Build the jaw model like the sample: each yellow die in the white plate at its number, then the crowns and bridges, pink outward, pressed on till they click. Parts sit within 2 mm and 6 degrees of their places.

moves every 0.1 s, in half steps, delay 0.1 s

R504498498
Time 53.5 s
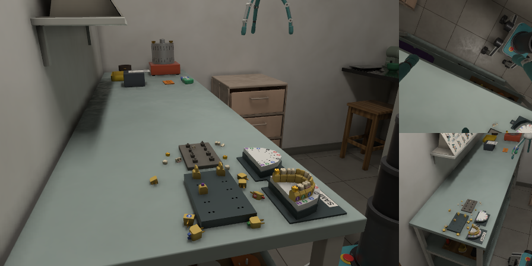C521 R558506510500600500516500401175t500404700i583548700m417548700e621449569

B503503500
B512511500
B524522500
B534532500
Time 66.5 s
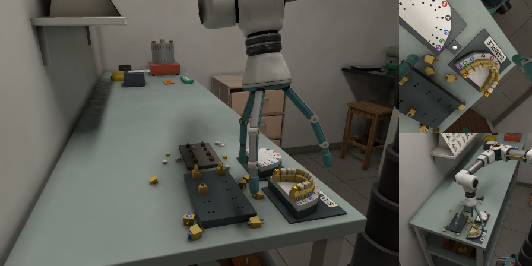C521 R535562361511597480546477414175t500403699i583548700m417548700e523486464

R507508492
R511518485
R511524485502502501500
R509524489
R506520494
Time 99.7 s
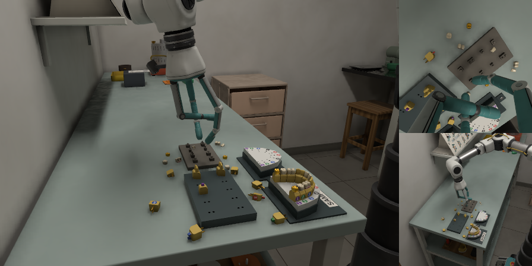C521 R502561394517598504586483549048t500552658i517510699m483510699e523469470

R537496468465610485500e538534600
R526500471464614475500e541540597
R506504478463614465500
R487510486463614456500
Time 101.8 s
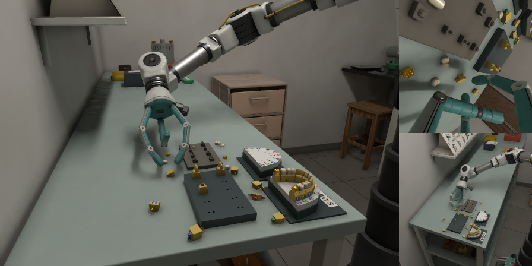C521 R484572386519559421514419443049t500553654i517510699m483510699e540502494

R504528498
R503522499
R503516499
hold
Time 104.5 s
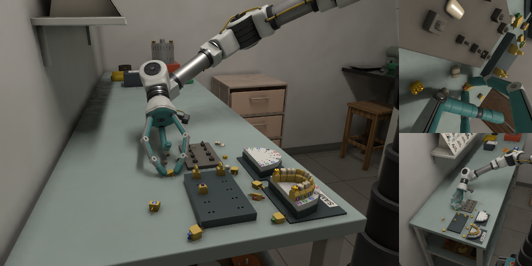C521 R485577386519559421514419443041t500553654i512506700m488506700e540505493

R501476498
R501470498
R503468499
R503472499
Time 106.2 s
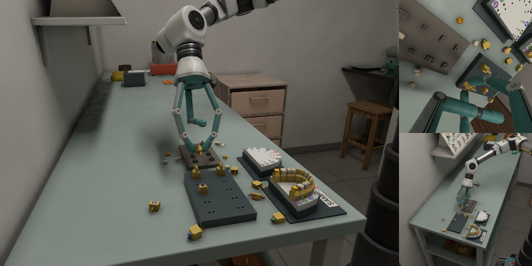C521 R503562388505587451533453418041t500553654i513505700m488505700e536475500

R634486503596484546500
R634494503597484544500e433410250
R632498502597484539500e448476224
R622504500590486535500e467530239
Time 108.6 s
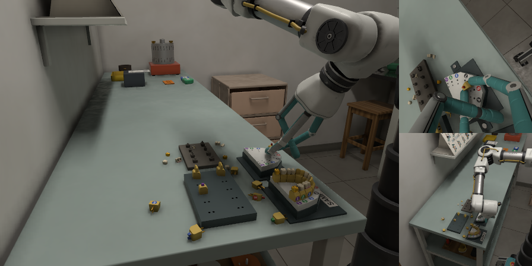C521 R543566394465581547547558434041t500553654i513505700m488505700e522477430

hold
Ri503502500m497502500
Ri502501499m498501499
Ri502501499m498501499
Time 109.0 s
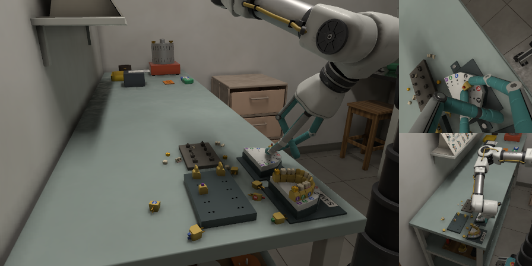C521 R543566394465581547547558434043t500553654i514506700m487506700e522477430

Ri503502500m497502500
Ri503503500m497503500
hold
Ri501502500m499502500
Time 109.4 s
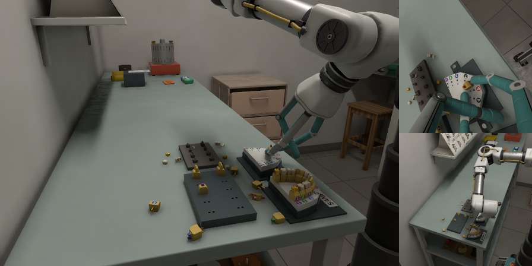C521 R543566394465581547547558434048t500553654i517508699m483508699e522477430

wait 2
R504494498i500501500
R504488498
R502482497
R501476498
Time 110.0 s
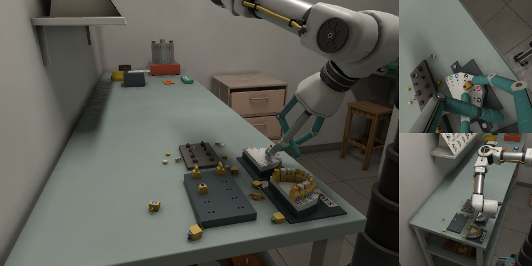C521 R543565394465581547547558434049t500553654i517510699m483509699e522477430

R501472498e497478505
R498468499498502499500e496460507
R480466491482506495500e491444543
R456466484463512488500e487444603
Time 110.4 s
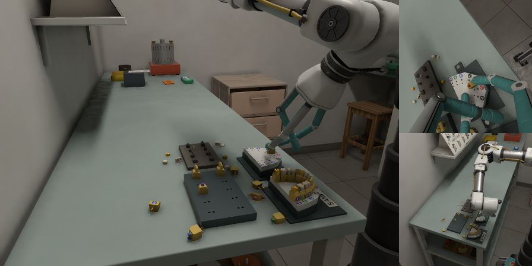C521 R543561394465582546547558433049t500553654i517510699m483509699e522474430

R426472476438520479500e491476681
R401480471420528471500e506510731
R383492468409534462500
R374500467405538457500m500501500
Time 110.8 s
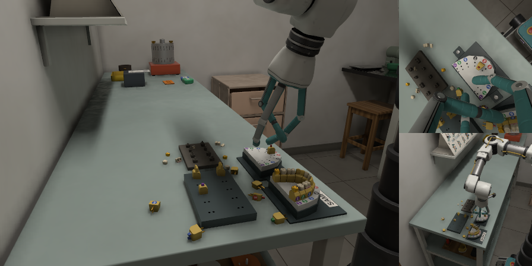C521 R533559389480595522544529415049t500553654i517510699m483509699e520469451

R380512468414536458500
R393522474425532462500
R420532479442524472500
R444536484461516480500
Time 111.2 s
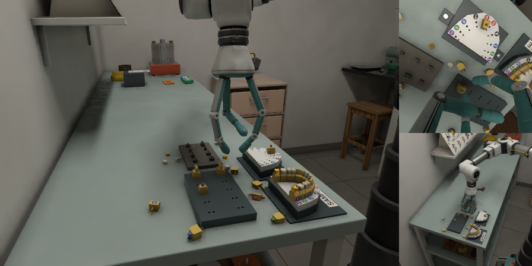C521 R517561382502598480528480406049t500553654i517510699m483510699e527480481

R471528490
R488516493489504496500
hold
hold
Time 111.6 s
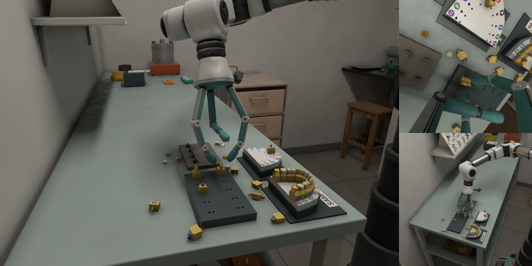C521 R512565379508594467521466408049t500553654i517510699m483510699e531487487

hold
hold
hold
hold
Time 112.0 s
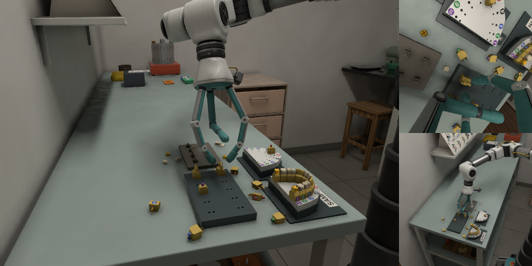C521 R512565379507594466521466408049t500553654i517510699m483510699e532488488

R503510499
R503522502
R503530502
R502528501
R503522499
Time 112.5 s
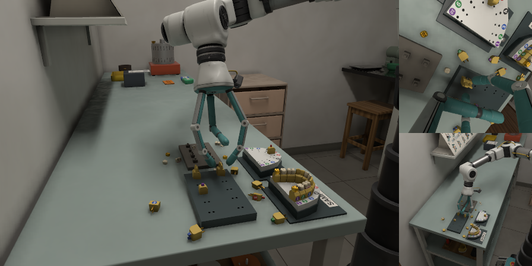C521 R512568380507594466521466408049t500553654i517510699m483510699e532489488

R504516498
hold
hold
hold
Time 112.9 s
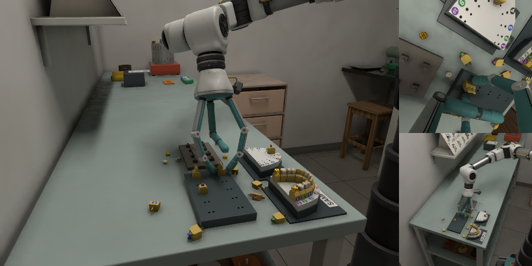C521 R512571380507594466521466408049t500553654i517510699m483510699e532491488

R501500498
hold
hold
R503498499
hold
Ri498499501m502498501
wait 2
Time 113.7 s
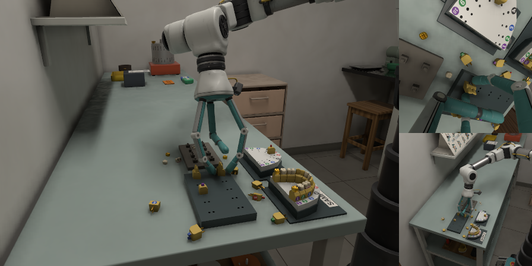C521 R512572380507594466521466408048t500553654i516510700m484509700e532491488

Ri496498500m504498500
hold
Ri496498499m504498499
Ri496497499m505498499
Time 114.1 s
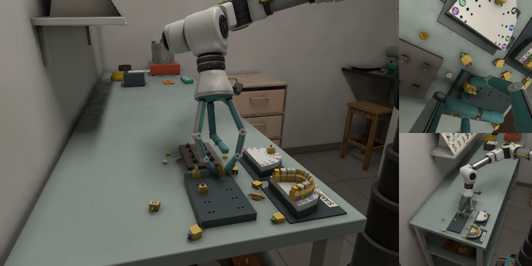C521 R512572380507594466521466408043t500553654i513508700m487507700e532491488

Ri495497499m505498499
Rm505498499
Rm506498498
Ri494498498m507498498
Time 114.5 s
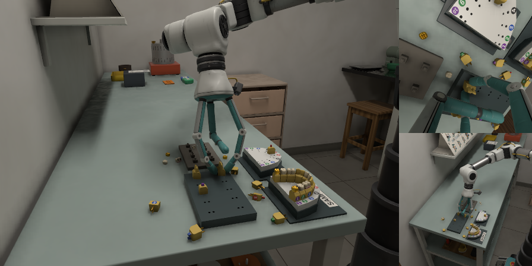C521 R512572380507594466521466408041t500553654i512507700m488506700e532491488

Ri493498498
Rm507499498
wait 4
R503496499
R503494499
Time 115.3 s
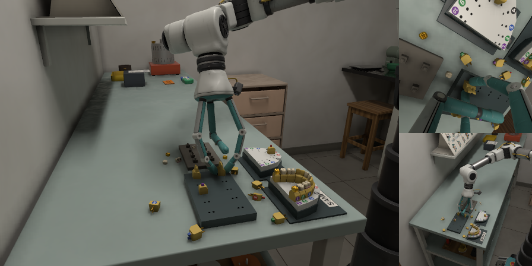C521 R512572380507594466521466408041t500553654i512507700m488506700e532491488

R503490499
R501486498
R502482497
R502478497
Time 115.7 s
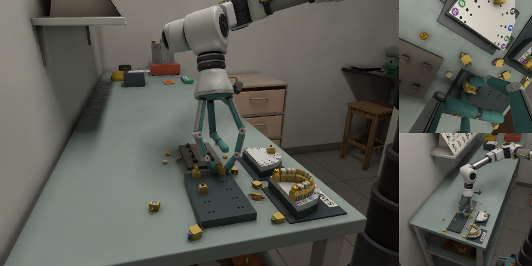C521 R512571380507594467521466408041t500553654i512506700m488506700e532490488

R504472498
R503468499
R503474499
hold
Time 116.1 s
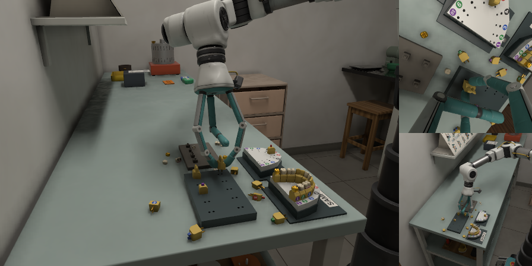C521 R512567380507594466521466408041t500553654i512506700m488506700e532489488

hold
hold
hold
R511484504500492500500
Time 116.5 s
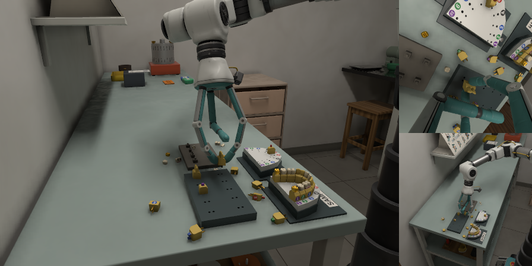C521 R512565380507594466521466408041t500553654i512506700m488506700e532488489

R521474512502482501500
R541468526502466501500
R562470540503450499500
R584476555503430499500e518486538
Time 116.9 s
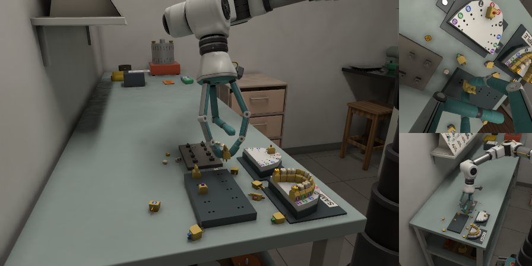C521 R515562382510594468531466411041t500553654i512506700m488506700e532487490

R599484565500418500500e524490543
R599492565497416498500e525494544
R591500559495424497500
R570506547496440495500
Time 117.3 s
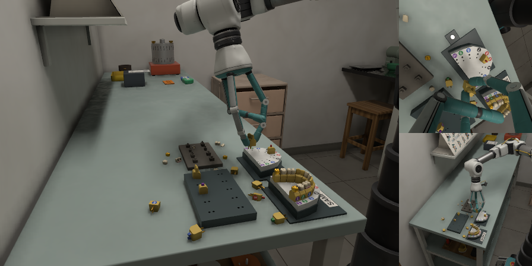C521 R530560392522594474563466430041t500553654i512506700m488506700e535485496

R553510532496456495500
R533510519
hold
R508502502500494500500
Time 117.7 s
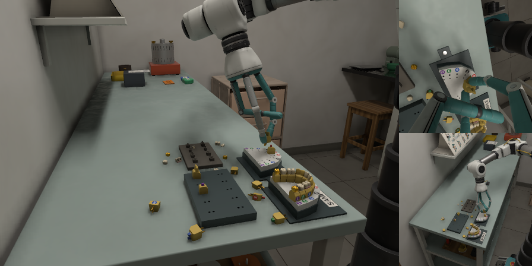C521 R538562398529593478577463448041t500553654i512506700m488506700e538486499

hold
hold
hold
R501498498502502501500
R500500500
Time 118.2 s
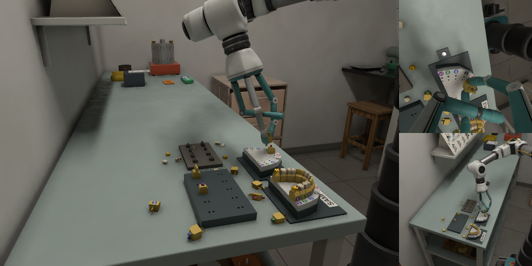C521 R539562398530593479578463449041t500553654i512506700m488506700e538486499

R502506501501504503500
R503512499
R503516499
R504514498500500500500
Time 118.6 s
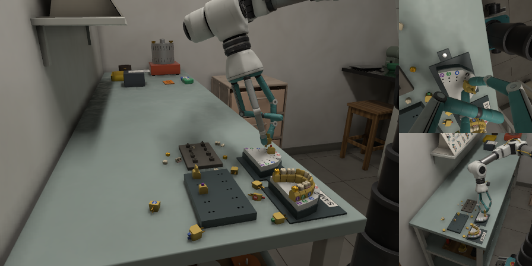C521 R538563398529593478577464447041t500553654i512506700m488506700e538487500

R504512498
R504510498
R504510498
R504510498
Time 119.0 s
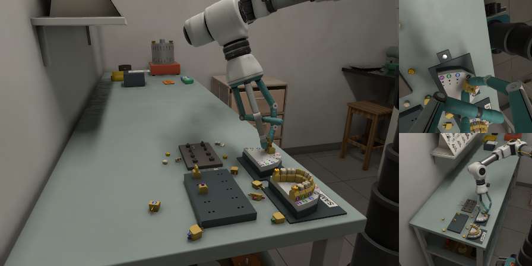C521 R539565398529593478577464448041t500553654i512506700m488506700e538488499

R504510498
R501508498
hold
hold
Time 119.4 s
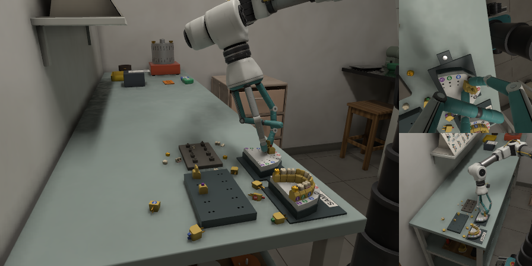C521 R539567398529593479577464448041t500553654i512506700m488506700e538489499

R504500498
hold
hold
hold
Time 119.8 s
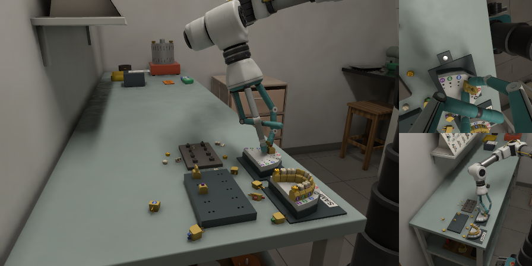C521 R539568398529593479577464448041t500553654i512506700m488506700e538489499

Ri503502500m497502500
hold
Ri502501499m498501499
Ri503502500m497502500
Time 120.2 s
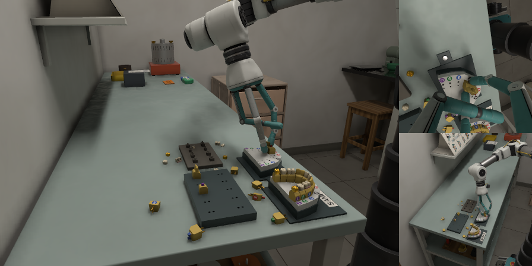C521 R539568398529593479577464448044t500553654i514507700m486508700e538489499

hold
Ri502502500
Rm499501500
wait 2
R501492498m499500500
R501488498
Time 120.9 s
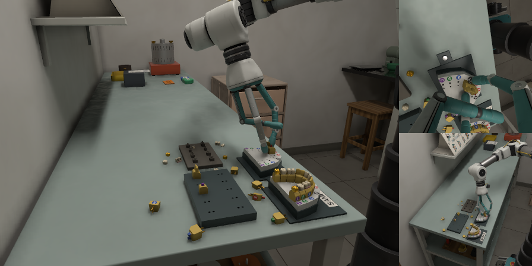C521 R539568398529593479577464448049t500553654i517510700m483510700e538489499

R501480498
R503476499
R503470499
R500468496499498502500
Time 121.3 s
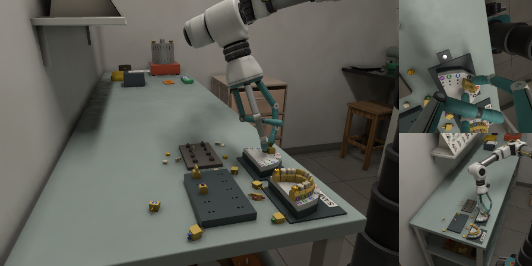C521 R539565398529593478577464448049t500553654i517510700m483510700e538488499

R487468474500488504500
R471472449500476509500
R454476416500460512500
R438482391500448516500
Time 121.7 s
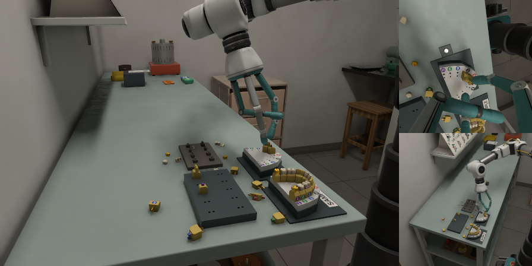C521 R537561396528594479580465451049t500553654i517510700m483510700e536486497

R428488372502440517500
R422494361501436519500
R421498360502432517500
R421502360502432517500
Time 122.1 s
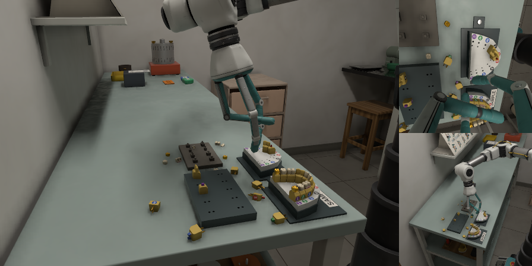C521 R526559379526596488593472477049t500553654i517510700m483510700e526485474

R421504360503430515500
R422508359504430514500
R421514360505430512500
R420520362505432512500
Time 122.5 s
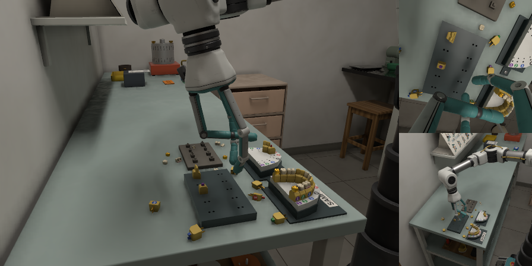C521 R513560358522598498597479512049t500553654i517510700m483510700e521483445

R428528376504438509500
R442532396503448506500
R459536426501462505500
R472536452501474505500
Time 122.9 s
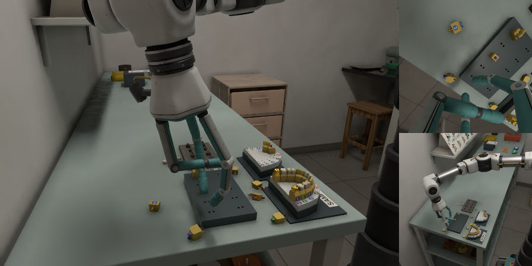C521 R501564339517598507588481543049t500553654i517510700m483510700e527482415

R484526475
R493514489
hold
hold
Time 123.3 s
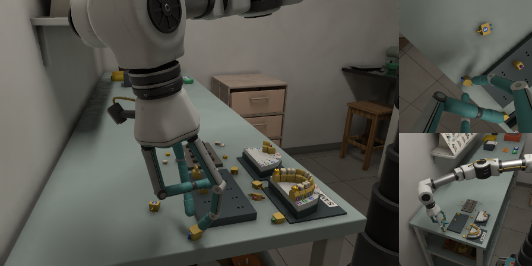C521 R497569333515598510583482553049t500553654i517510700m483510700e532484403

hold
hold
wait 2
R503498502
hold
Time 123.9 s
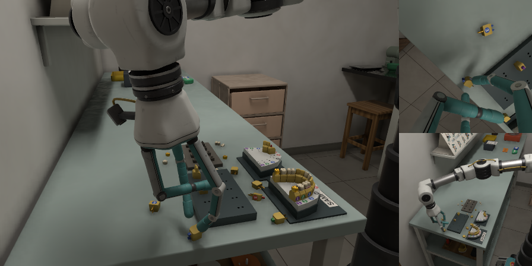C521 R497569333514599509583483553049t500553654i517510700m483510700e532484403

hold
hold
hold
R503512499
R504524500500498500500
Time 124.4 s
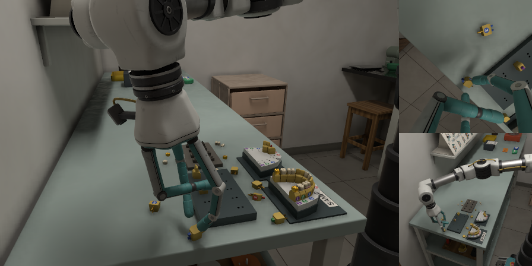C521 R497569334514599509583483553049t500553654i517510700m483510700e532484403

R504530500
R504528500
R503522499
R503516499
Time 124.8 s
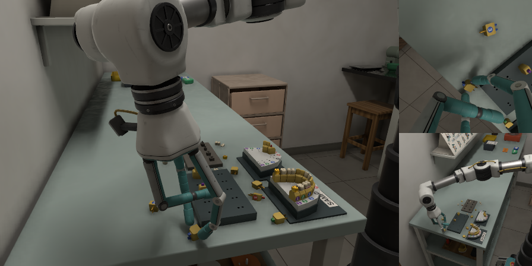C521 R497574334515598509583483554049t500553654i517510700m483510700e533486402

hold
hold
hold
R503500499
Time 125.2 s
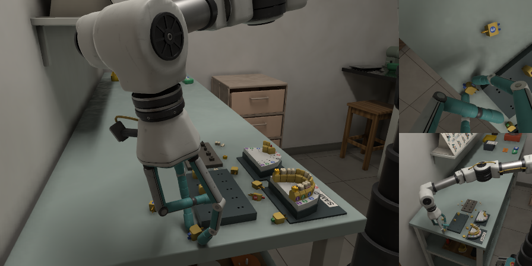C521 R497575334514599509583483554049t500553654i517510700m483510700e533487402

hold
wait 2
Ri497498500m503499500
hold
Rm503499500
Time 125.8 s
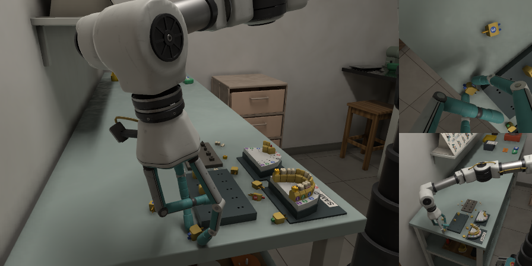C521 R497576333514599509583483554047t500553654i516509700m484509700e533487402

Ri497498500m503498500
Ri497498500m503498500
Ri497498500m503498500
Ri496499500m503498500
Rm504498500
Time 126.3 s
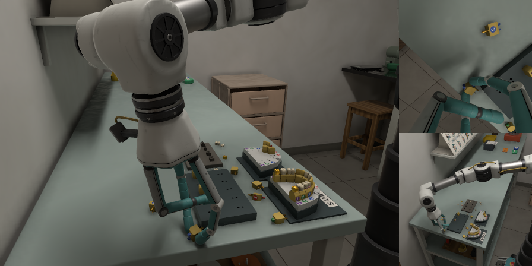C521 R497576334514599509583483554043t500553654i513507700m487507700e533487402

Ri495499499m505498499
Ri493499498m506498498
Ri492499498m506498498
Ri492500498
Rm505499499
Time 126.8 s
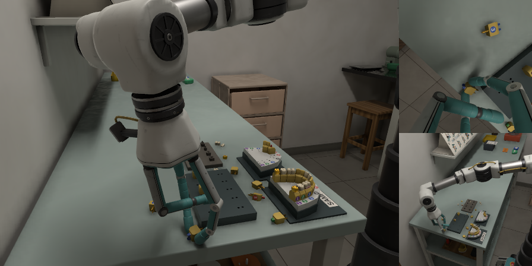C521 R497576334514599509583483554042t500553654i512506700m487507700e533487402

Ri494500499
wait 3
R504498500
R504496500
R503492502
R502488501
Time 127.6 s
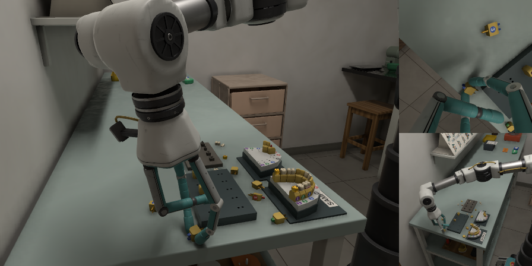C521 R497575334514599509583483554042t500553654i512507701m487507701e533487402

R502482501
R503478499
R503470499
R503466499
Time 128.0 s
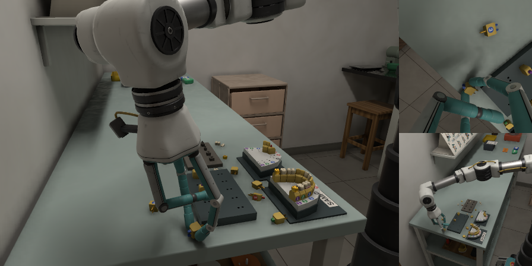C521 R497574334514599509583483554042t500553654i512507701m487507701e533486403

R503472499
hold
hold
hold
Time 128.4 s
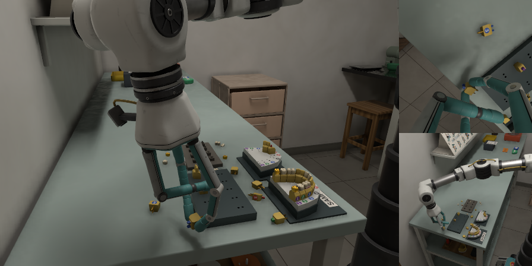C521 R497570334514599509583483554042t500553654i512507701m487507701e532484403

hold
R500492512500488500500
R494488527497474501500
R486486549495454501500
R478488570494434503500
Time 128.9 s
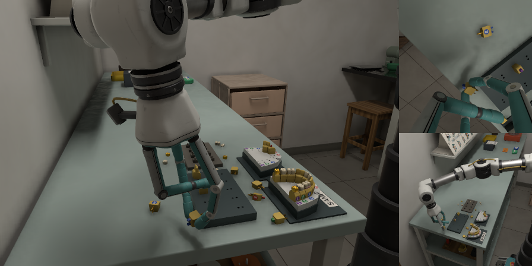C521 R497569335514599510580483557042t500553654i512507701m487507701e531483405

R473490593493414505500
R470492609493398505500
R466496621495388504500
R464498627497384505500
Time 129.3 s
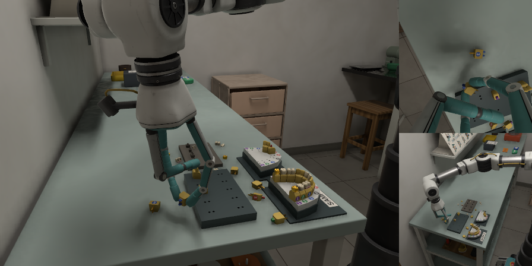C521 R492568347507599510552487585042t500553654i512507701m487507701e525481420

R464502627500382504500
R465504625502382504500
R471508612505392503500
R472512597506406501500
